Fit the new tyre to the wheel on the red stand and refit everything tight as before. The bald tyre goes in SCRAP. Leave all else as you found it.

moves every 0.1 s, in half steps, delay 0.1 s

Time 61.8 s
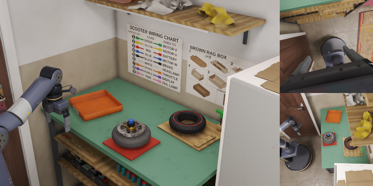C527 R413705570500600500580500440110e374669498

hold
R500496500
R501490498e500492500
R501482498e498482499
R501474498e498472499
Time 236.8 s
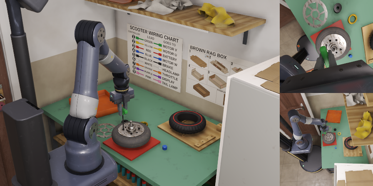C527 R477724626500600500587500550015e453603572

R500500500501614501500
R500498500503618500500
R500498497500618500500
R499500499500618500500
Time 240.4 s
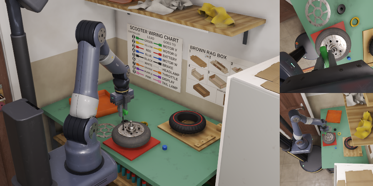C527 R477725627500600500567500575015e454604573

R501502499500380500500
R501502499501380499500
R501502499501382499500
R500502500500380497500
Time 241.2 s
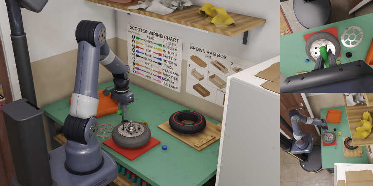C527 R477725627500600500423500563015e454604574

hold
R501494499501504499500
R500488497501518499500
R501488499500556500500
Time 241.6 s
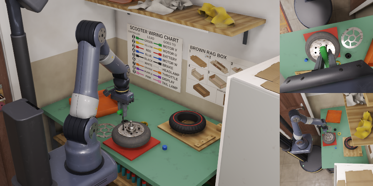C527 R477725627500600500422500563015e454604573

R501494499501596501500
R501498499501614501500
R500500497500616500500
R500500497500616500500
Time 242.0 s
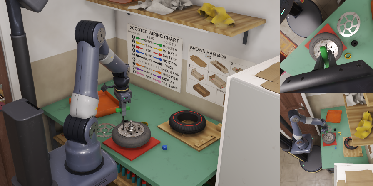C527 R477724627500600500473500596015e453603572

R500498497501616501500
R500498497501616501500
R500500497501618501500
R500500497499618501500
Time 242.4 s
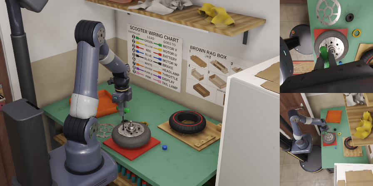C527 R477724627500600500556499583015e453603572

R500498497499616501500
R499498499501618501500
R499500499501618501500
R499500499500616500500
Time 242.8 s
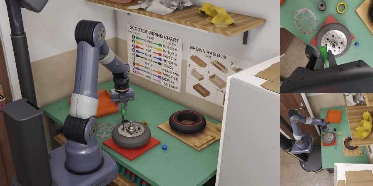C527 R477724626500600500600500508015e453603572

R500498500500618500500
R500498500501618501500
R500498500501616501500
R500500497500616500500
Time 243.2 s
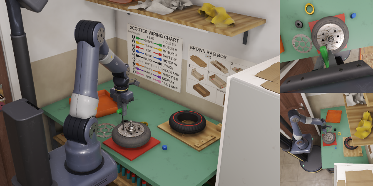C527 R477724627500600500570500428015e453603572

R500500500500618500500
R500500500501618501500
R500498500501618501500
R501498499501618501500
